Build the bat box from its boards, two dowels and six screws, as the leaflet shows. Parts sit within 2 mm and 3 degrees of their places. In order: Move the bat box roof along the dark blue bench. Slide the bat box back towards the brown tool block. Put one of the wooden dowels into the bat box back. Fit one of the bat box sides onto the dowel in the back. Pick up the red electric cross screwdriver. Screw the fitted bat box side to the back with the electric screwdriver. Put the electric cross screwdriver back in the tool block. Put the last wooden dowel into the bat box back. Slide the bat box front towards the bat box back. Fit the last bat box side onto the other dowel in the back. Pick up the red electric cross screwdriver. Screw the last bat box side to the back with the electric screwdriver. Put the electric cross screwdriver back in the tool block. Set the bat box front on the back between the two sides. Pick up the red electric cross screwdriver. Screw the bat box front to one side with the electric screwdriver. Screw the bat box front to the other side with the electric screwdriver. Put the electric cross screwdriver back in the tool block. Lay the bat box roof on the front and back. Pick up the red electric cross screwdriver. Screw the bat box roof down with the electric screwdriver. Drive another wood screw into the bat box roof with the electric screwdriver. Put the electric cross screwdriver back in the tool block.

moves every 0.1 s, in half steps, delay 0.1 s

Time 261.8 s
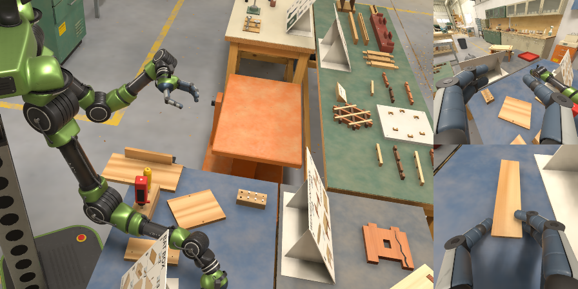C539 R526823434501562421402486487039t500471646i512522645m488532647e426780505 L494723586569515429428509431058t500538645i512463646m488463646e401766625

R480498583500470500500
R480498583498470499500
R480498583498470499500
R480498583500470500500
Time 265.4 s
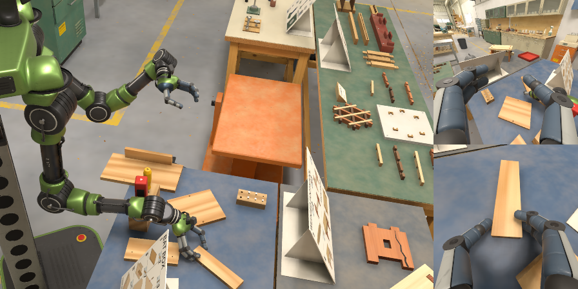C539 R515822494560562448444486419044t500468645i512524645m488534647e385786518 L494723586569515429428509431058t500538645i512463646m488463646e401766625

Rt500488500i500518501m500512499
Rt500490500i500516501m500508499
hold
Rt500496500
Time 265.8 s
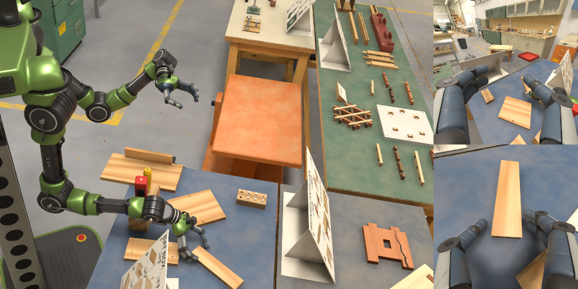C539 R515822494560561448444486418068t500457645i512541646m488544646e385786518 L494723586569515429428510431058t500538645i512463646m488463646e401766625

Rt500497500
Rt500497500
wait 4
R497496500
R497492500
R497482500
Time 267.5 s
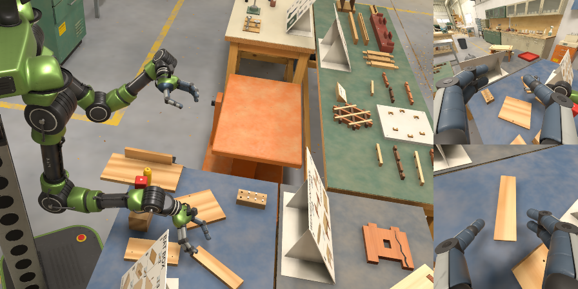C539 R514810494560562448444486418072t500455645i512543646m488544646e386786518 L494723586569515429428509431058t500538645i512463646m488463646e401766625

hold
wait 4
R498498499503500503500t500501500m500499500
R498496499506500505500
R500494497512502510500
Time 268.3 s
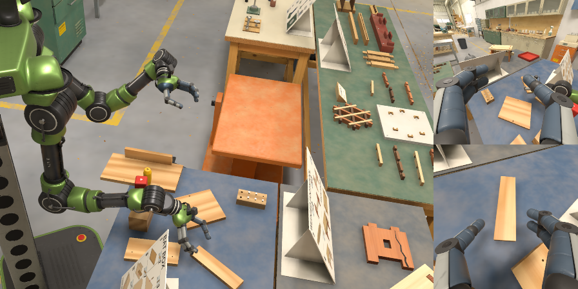C539 R514810494559563449444487418071t500455645i512543646m488544646e387786518 L494723586569515429428510431058t500538645i512463646m488463646e401766625

R498494496518504516500
R498494496526504522500
R500492494531506526500
R501492496532506530500
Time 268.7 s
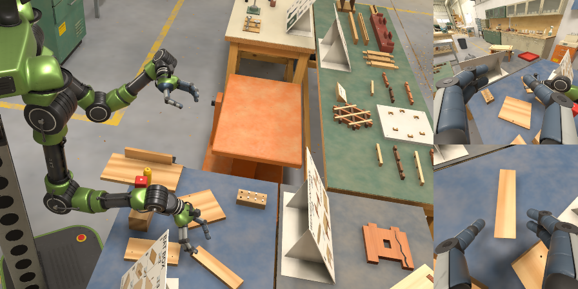C539 R514810494551574457443491418071t500455645i512543646m488544646e393787517 L494723586569515429428509431058t500538645i512463646m488463646e401766625

R503492497532508533500
R501494498533508536500
R501494498533510536500
R501492498531510534500
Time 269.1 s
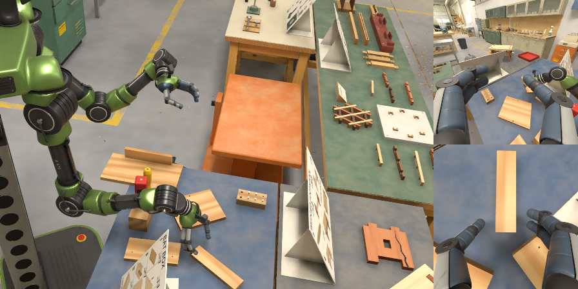C539 R515809493534589469441495419071t500455645i512543646m488544646e405786514 L494723586569515429428509431058t500538645i512463646m488463646e401766625

R501492498532510533500
R501490498532510533500
R501492498532510533500
R500498497532508530500
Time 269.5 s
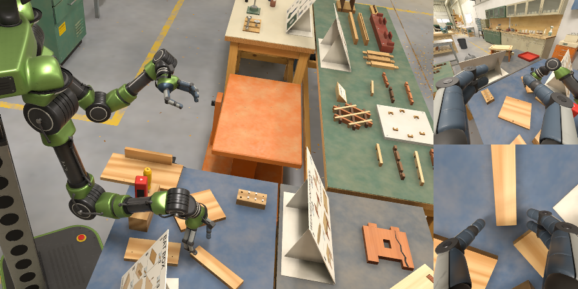C539 R515809493515598485437498422071t500455645i512543646m488544646e417784510 L494723586569515429428510431058t500538645i512463646m488463646e401766625

R498506499528506526500
R497516500523506519500
R497522500515504513500
R497524500509502508500
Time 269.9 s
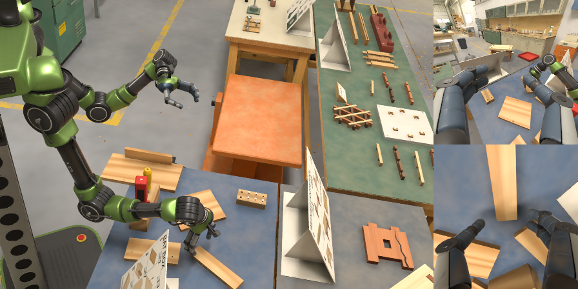C539 R515811494502600498435500424071t500455645i512543646m488544646e424781507 L494723586569515429428510431058t500538645i512463646m488463646e401766625

R497522500
hold
hold
hold
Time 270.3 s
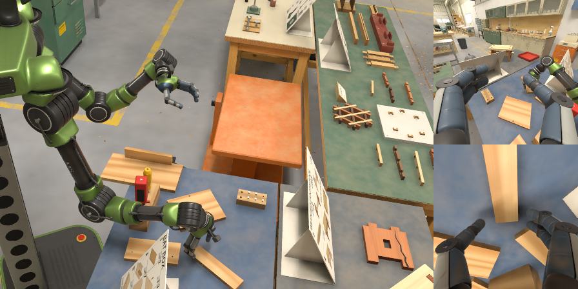C539 R514814494500600500435500424071t500455645i512543646m488544646e424781507 L494723586569515429428510431058t500538645i512463646m488463646e401766625

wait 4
R499504502
R497512500
R496526502
R494536500
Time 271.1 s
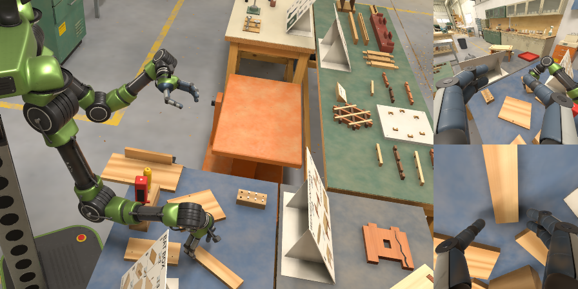C539 R515815494500600500435500424071t500455645i512543646m488544646e423782507 L494723586569515429428510431058t500538645i512463646m488463646e401766625

R496538502
R497534500
R497524500
R497516500
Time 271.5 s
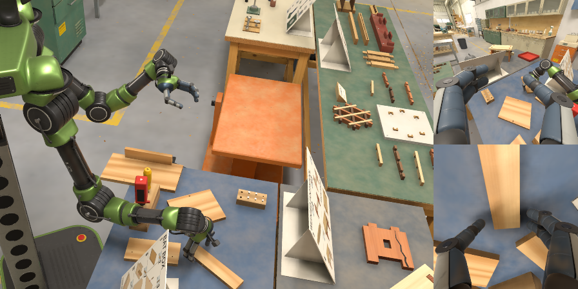C539 R514821494500600500435500424071t500455645i512543646m488544646e422782507 L494723586569515429428510431058t500538645i512463646m488463646e401766625

hold
hold
hold
hold
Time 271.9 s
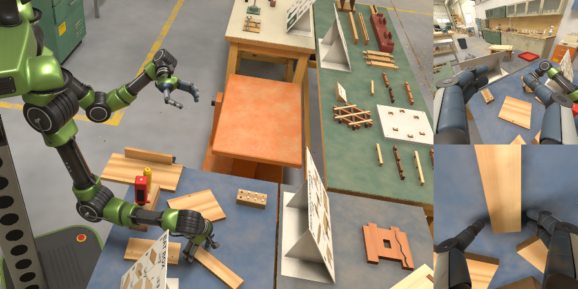C539 R514823494500600500435500424071t500455645i512543646m488544646e422782507 L494723586569515429428510431058t500538645i512463646m488463646e401766625

Rt500505500i500495500m500495500
hold
Rt500505500i500495500m500495500
Rt500505500i500495500m500495500
Rt500505500i500495500m500495500
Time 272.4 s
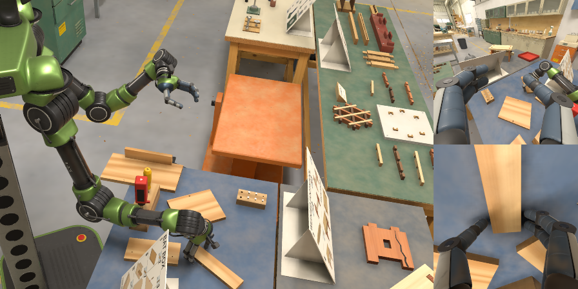C539 R514823494500600500435500424059t500461645i512538646m488538646e422782507 L494723586569515429428509431058t500538645i512463646m488463646e401766625

Rt500505500i500495500m500495500
Rt500505500i500495500m500495500
Rt500505500i500495500m500495500
Rt500505500i500495500m500495500
